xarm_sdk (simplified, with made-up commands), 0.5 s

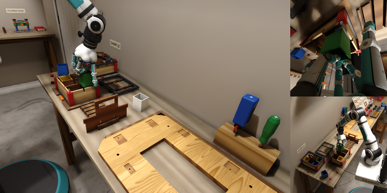R 420 -225 145, -22 34 -92, -97 5 25, 0, tips 0 -4 143, 97 -32 142, 6 8 148, -5 7 148, -89 -29 145. Base. Camera 19 -942 484, 68 53 -51, 64 -77 7
arm.set_servo_cartesian([420.1, -225.4, 145.5, 164.7, 18.4, -97.6])
arm.set_gripper_position(0)
arm.move_thumb(0.0, -3.8, 143.5)
arm.move_index(97.0, -31.6, 142.0)
arm.move_middle(5.6, 8.1, 147.9)
arm.move_ring(-5.3, 7.5, 147.7)
arm.move_little(-88.7, -29.3, 145.3)
base.move(0.0, 0.0, 0.0)

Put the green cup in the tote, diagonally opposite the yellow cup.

arm.set_servo_cartesian([419.4, -225.6, 137.0, 164.7, 18.4, -97.6])
arm.set_gripper_position(131)
arm.move_thumb(0.0, 18.3, 125.3)
arm.move_index(99.1, -32.2, 140.4)
arm.move_middle(-11.4, -14.0, 126.8)
arm.move_ring(12.7, -20.5, 120.7)
arm.move_little(-89.3, -29.2, 144.9)
